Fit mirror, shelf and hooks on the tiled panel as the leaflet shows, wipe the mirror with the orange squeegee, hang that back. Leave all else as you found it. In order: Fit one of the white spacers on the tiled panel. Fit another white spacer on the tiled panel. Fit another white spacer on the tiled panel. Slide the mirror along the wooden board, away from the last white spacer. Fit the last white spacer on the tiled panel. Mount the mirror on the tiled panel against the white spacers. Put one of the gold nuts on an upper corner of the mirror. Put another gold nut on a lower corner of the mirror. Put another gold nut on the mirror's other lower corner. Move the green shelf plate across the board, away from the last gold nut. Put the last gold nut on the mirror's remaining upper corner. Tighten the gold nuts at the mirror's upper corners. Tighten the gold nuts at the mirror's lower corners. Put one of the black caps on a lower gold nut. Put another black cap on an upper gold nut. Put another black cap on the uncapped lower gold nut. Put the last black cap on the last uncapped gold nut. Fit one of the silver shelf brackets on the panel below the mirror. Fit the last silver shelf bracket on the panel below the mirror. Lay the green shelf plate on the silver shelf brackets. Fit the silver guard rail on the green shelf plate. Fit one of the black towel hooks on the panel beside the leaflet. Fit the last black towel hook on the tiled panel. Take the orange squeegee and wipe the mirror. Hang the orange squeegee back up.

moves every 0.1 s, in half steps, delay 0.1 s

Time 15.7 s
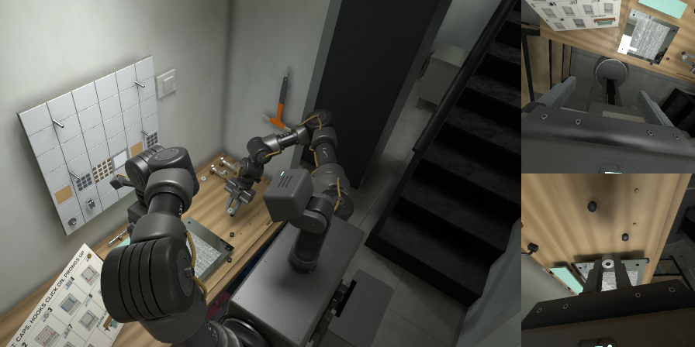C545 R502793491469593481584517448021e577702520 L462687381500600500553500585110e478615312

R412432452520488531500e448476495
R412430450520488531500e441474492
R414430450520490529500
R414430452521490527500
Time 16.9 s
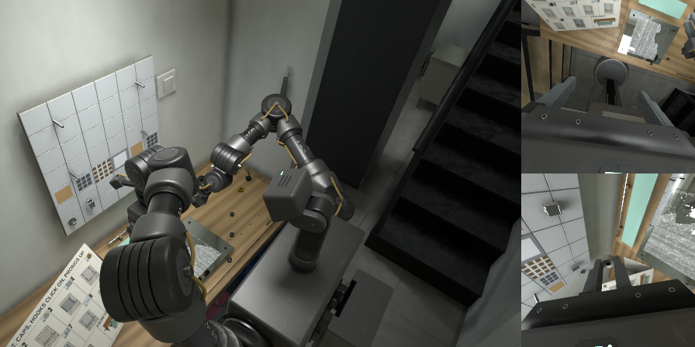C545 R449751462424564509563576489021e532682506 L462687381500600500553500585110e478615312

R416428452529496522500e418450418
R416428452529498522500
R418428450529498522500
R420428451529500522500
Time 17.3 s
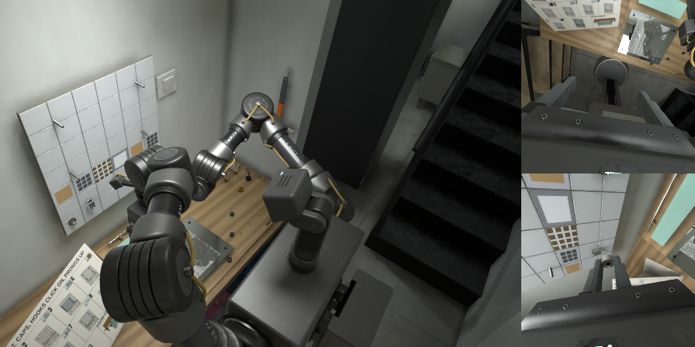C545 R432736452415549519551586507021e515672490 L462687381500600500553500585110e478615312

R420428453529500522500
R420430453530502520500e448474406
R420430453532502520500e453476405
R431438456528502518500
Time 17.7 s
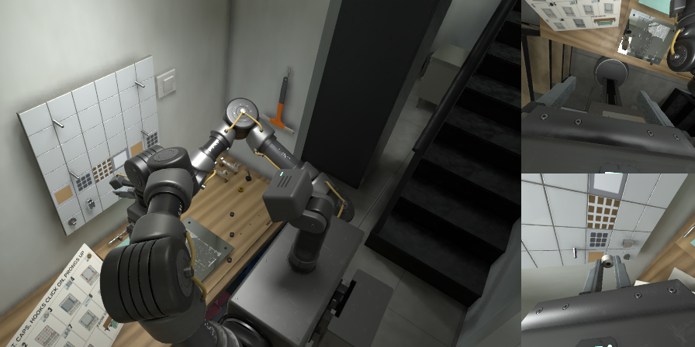C545 R415722443409531527538589526021e503667472 L462687381500600500553500585110e478615312

R444448464522502513500
R463464479515502510500
R477478489509502507500
hold
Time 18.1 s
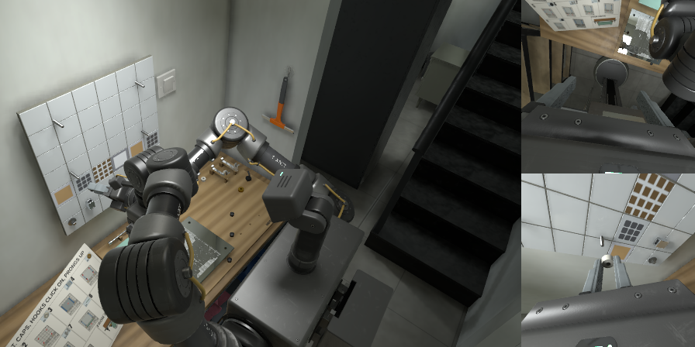C545 R403711435407517532530587540021e497664458 L462687381500600500553500585110e478614312

R498498500
hold
hold
hold
hold
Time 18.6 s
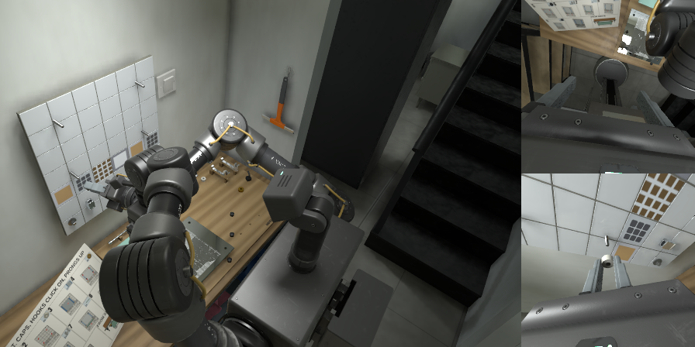C545 R401710434407515533529587541021e496665457 L462687381500600500553500585110e478614312

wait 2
R489500509
R477500519
R473502522
R475502521
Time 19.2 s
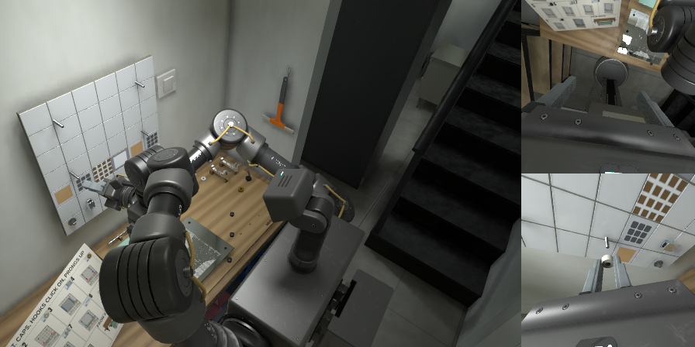C545 R399710436407515533529587541021e496665458 L462687381500600500553500585110e478614312

R480502515e502498500
R486500512
R491498507
R493498507
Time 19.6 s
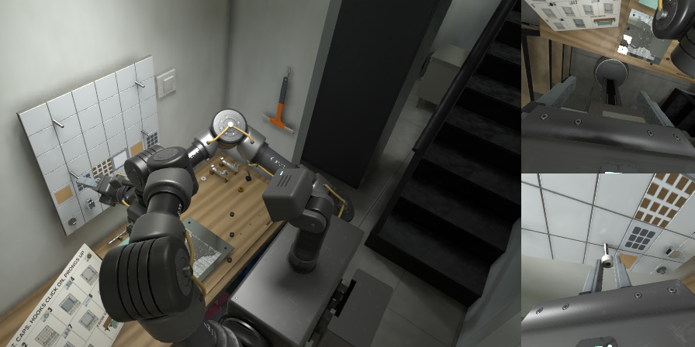C545 R395711440407515533529587541021e497665458 L462687381500600500553500585110e478615312

R493500505
R493502505
R493500505
R493500505
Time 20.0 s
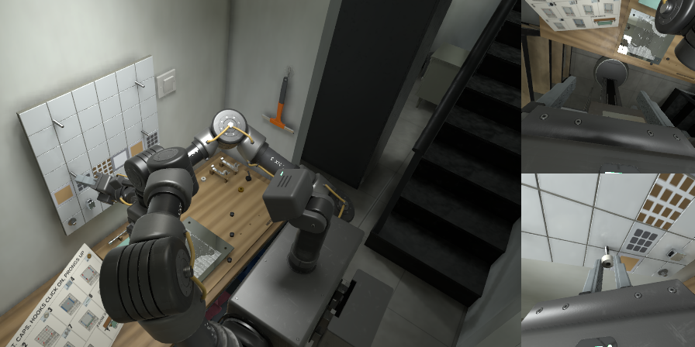C545 R393711441407515533529587541021e497665458 L462687381500600500553500585110e478615312

R495498503
hold
hold
R500500500
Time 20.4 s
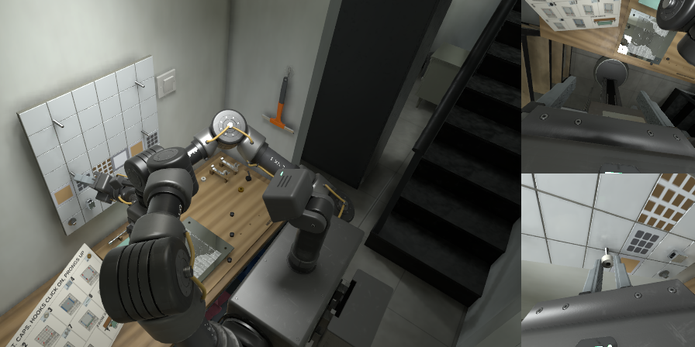C545 R392710441407515533529587541021e497666458 L462687381500600500553500585110e478615312

hold
R489500507
R473500521
R466500526
R473500521
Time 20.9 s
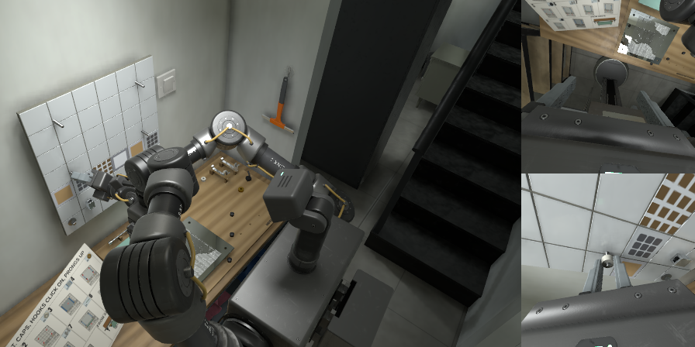C545 R389711444407515533529587541021e496666459 L462687381500600500553500585110e478615312

R484500510
hold
R498498502500500500514
hold
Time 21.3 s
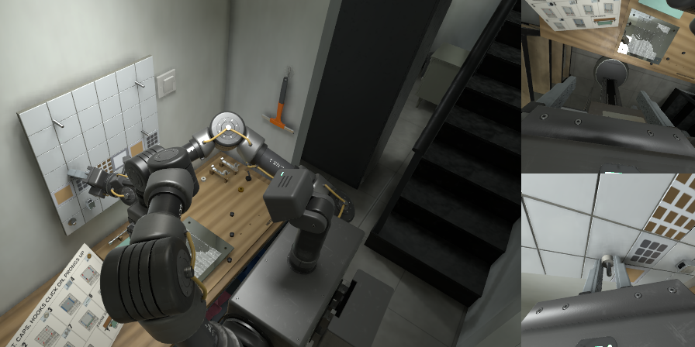C545 R386710446407515533529587541021e496667459 L462687381500600500553500585110e478615312

hold
hold
hold
hold
hold
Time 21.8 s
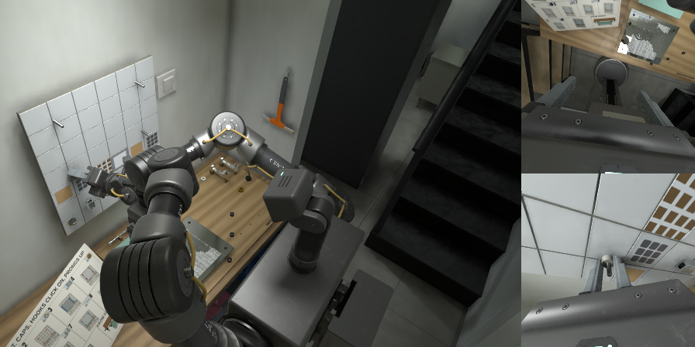C545 R386710446407516533529587541021e496667459 L462687381500600500553500585110e478615312

hold
hold
R500500500
hold
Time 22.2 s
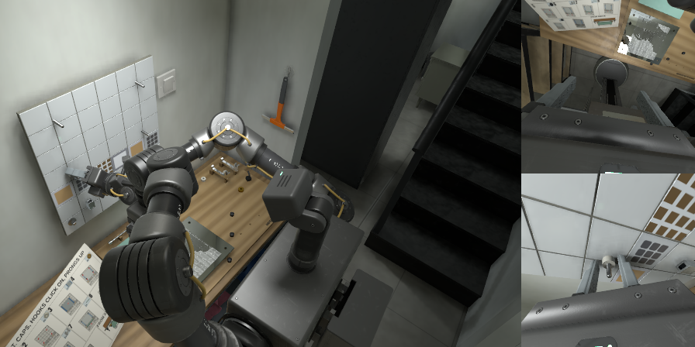C545 R386710446407516533529587541035e496667459 L462687381500600500553500585110e478615312

hold
hold
hold
hold
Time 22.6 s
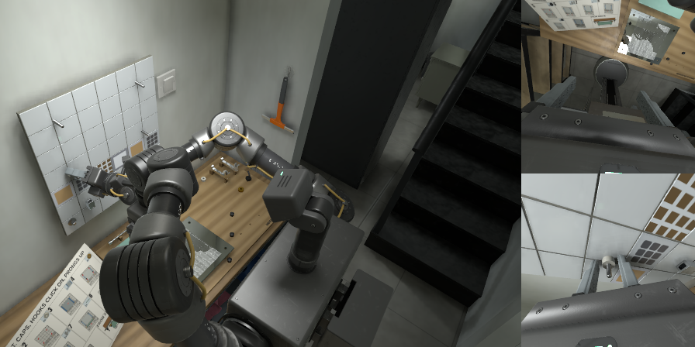C545 R386711446407516533529587541035e496667459 L462687381500600500553500585110e478615312

hold
hold
hold
hold
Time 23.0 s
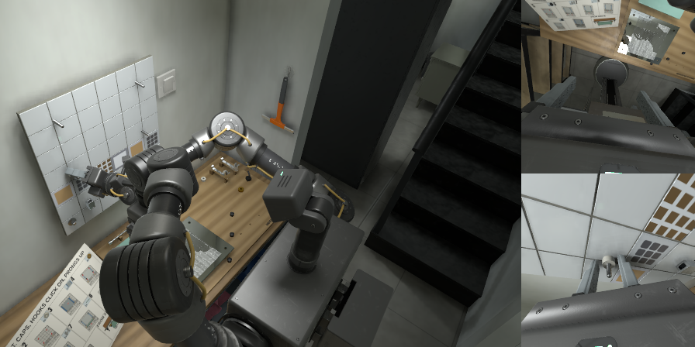C545 R386710446407516533529587541035e496667459 L462687381500600500553500585110e478615312

hold
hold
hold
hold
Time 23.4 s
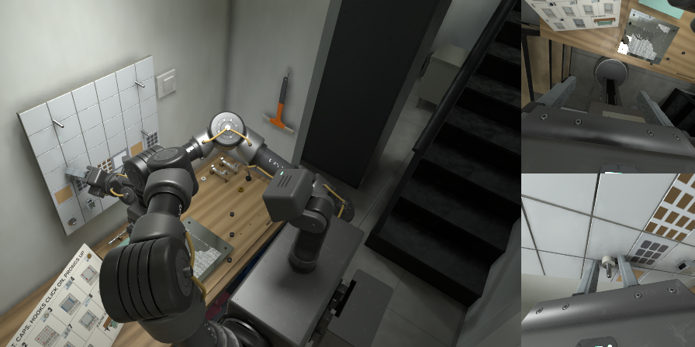C545 R386711446407516533529587541035e496667459 L462687381500600500553500585110e478615312

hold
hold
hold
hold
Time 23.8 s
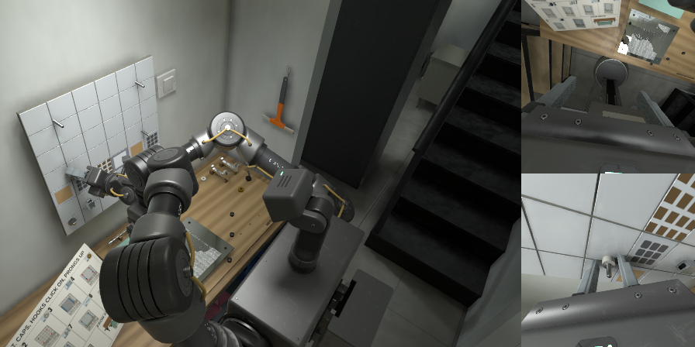C545 R386711446407516533529587541035e496667459 L462687381500600500553500585110e478615312

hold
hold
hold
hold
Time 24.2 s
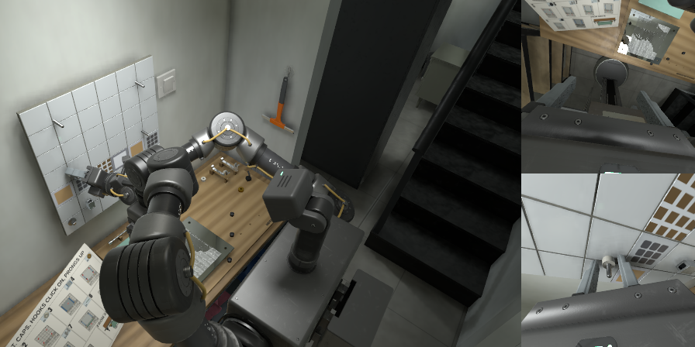C545 R386710446407516533529587541035e496667459 L462687381500600500553500585110e478615312

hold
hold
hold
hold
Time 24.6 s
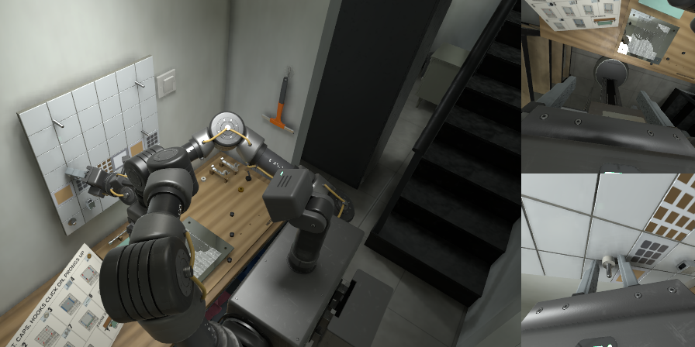C545 R386711446407516533529587541035e496667459 L462687381500600500553500585110e478615312

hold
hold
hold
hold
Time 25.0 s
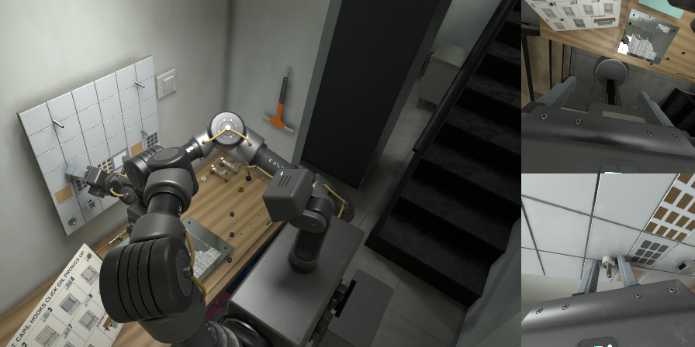C545 R386711446407516533529587541035e496667459 L462687381500600500553500585110e478615312

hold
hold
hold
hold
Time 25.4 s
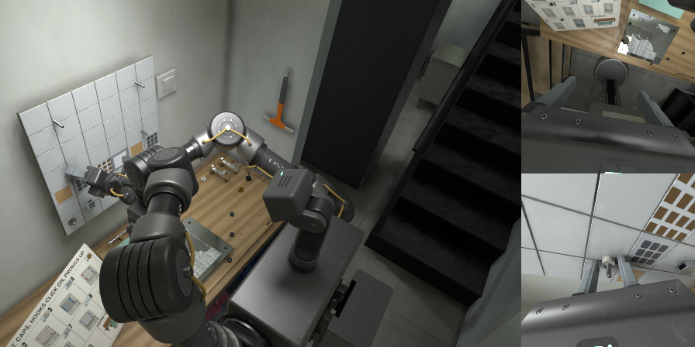C545 R386711446407516533529587541035e496667459 L462687381500600500553500585110e478615312

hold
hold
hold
R518500488e503490496
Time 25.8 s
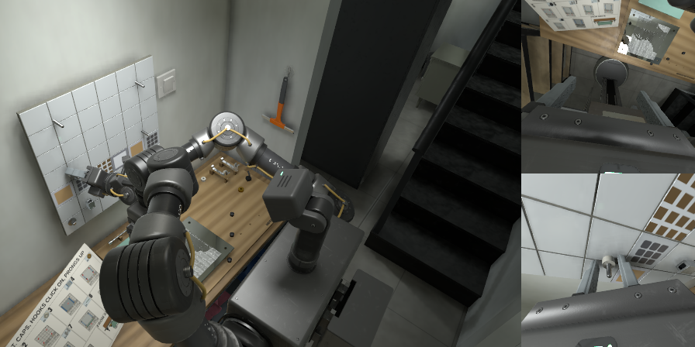C545 R386711446407516533529587541035e496667459 L462687381500600500553500585110e478615312

R536500475
R556498461
R566502461500502498500
R573518482501502492500e507494509
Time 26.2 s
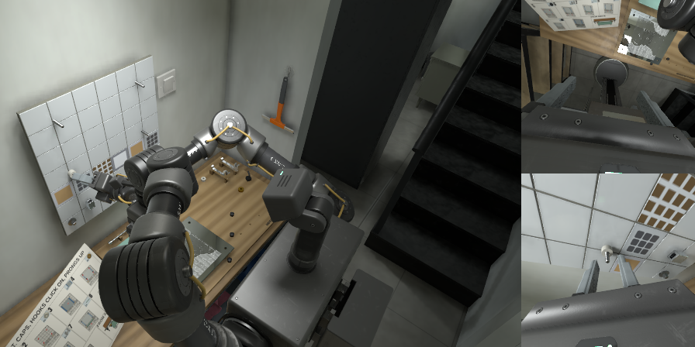C545 R394711441407516533529587541035e497666459 L462687381500600500553500585110e478614312

R574536516502502486500e513496524
R570552552503502478500e522498545
R564564575504504474500e530504561
R561570587504504472500e535508569
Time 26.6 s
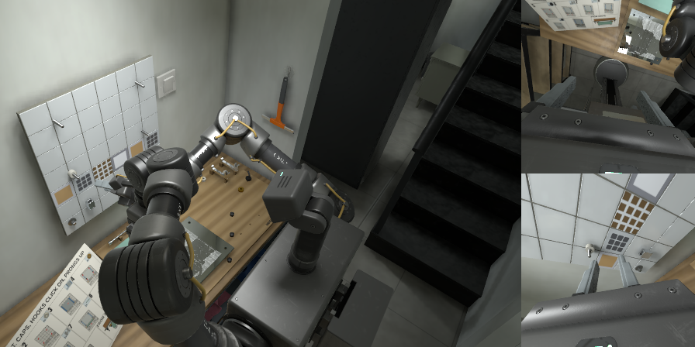C545 R408718445409525534539582542035e499665464 L462687381500600500553500585110e478615312

R559572587502502472500e539510570
R557570585502500472500e543512570
R557570583502500472500e545518571
R557570585502500472500e547520569
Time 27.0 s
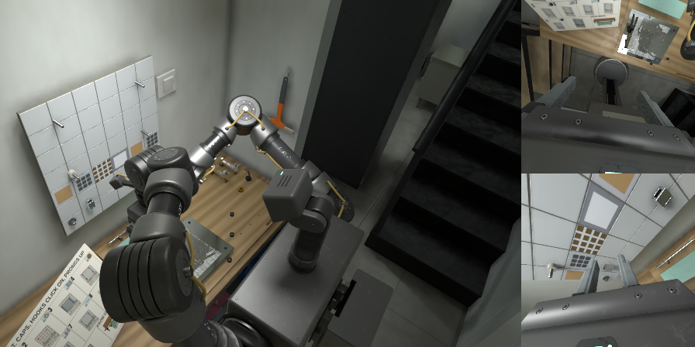C545 R420733462416541536554572543035e507667478 L462687381500600500553500585110e478615312

R555570584502500472504e548522565
R555570586502500472500e550524561
R553568586502498472500e551526557
R553570586500498474500e551528553
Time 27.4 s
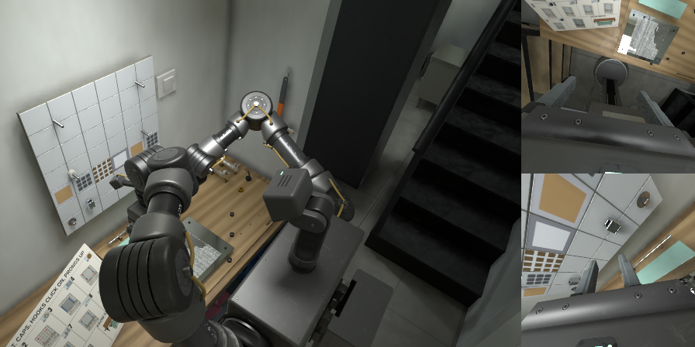C545 R432747480426556536567560544039e517671492 L462687381500600500553500585110e478614312

R553570586500498474497e550534551
R553570586500498474500e551550553
R551568584500498474500e550552549
R551570586500498474500
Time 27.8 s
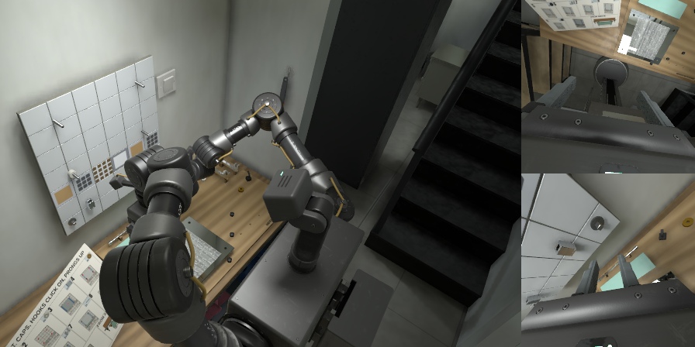C545 R442762497437569535576546545036e528679503 L462687381500600500553500585110e478615312

R549570585500496474500e542548534
R549570585500496474500e540548530
R549568585500496474500
R545566585499496476500e520538515
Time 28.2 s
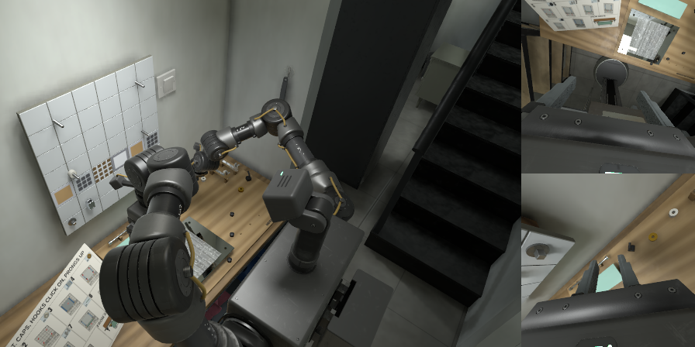C545 R452776515450580534583531547036e537689510 L462687381500600500553500585110e478615312

R547570587497496475500e516548514
R545570587497496475500
R545568587497496475500e495546503
R545570587498496473500e488552498
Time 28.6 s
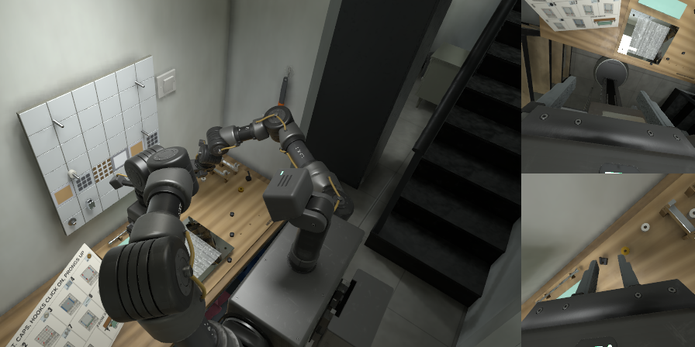C545 R462791533465588531585517549036e540697513 L462687381500600500553500585110e478614312

R543568585497496475500e475552493
R538562576497496479500
R530550563498496482500
R522536547498498486500
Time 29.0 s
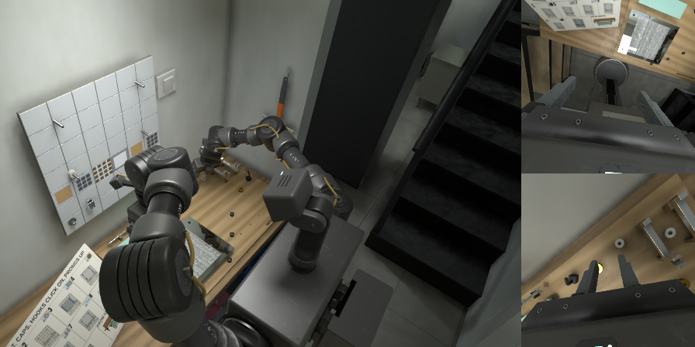C545 R470804549479594527585504552036e536707511 L462687381500600500553500585110e478615312

R514524532499498492500
R508512517501500496500
R505504507
hold
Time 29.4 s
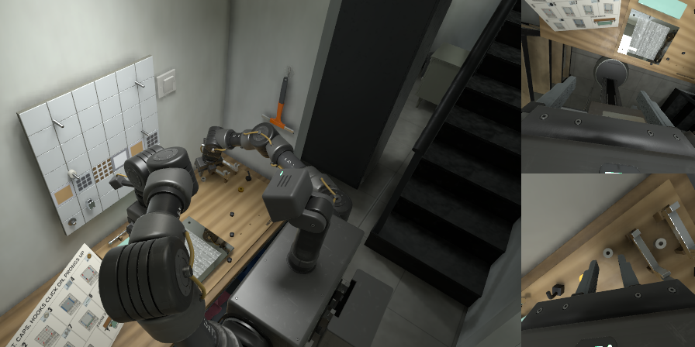C545 R473809555484595526585500553036e531713508 L462687381500600500553500585110e478615312

hold
hold
hold
hold
